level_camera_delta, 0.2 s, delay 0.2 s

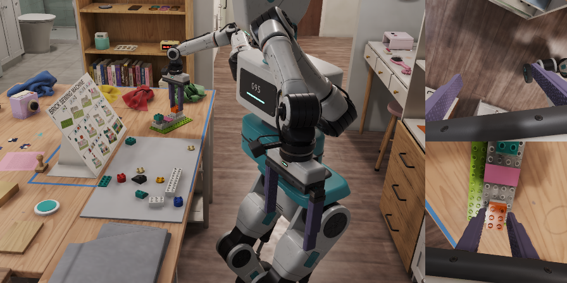R -163 794 1917, 0 100 0, -78 0 62, 39. L 162 574 748, 0 100 0, -45 0 89, 128. Base. Camera 861, 0 45 89, 100 -1 0

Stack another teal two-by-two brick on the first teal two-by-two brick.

R485467477500509500504 L500500500
